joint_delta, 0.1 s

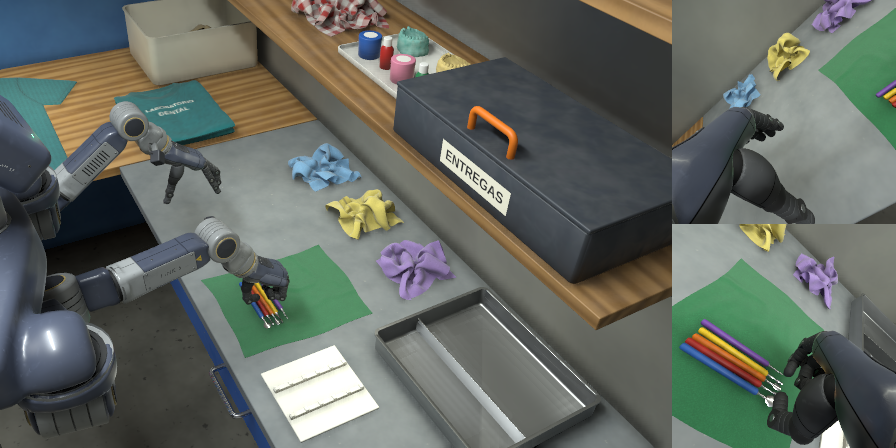R joints -84 70 83 74 -74 -58 10, 487 141 64, -6 0 -100, 100 7 -6, 10, tips 18 29 106, 18 65 108, 7 43 74, -10 40 66, -21 39 60. L joints 86 54 -56 102 59 -88 -6, 434 448 154, 0 0 -100, -100 0 0, 96, tips 15 12 123, 21 -106 124, 4 -106 125, -13 -107 122, -28 -104 102. Torso joints 549. Base. Camera 99 -885 1126, 37 69 -62, 89 -44 4

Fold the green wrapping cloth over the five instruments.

R445485528603541517431499t500500500i500500500m500500499r500500500l500500500
